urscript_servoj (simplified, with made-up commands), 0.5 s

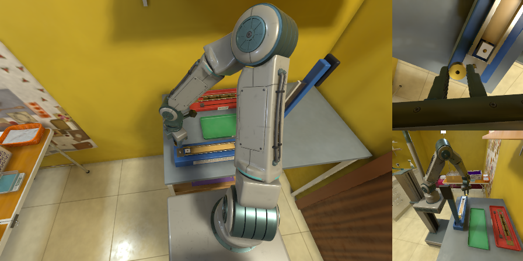R joints 14 36 47 128 -48 36 -50, 411 167 109, 0 0 -100, -88 -48 0, 27. Torso joints 578. Base. Head -8 54. Camera -4 140 760, 58 -8 -81, -14 -99 0
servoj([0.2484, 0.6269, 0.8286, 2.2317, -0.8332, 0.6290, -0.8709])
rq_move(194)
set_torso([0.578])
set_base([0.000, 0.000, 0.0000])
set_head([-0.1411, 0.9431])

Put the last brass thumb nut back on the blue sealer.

servoj([0.2013, 0.5745, 0.8303, 2.3256, -0.8365, 0.5725, -0.7821])
rq_move(230)
set_base([0.000, 0.000, 0.0003])
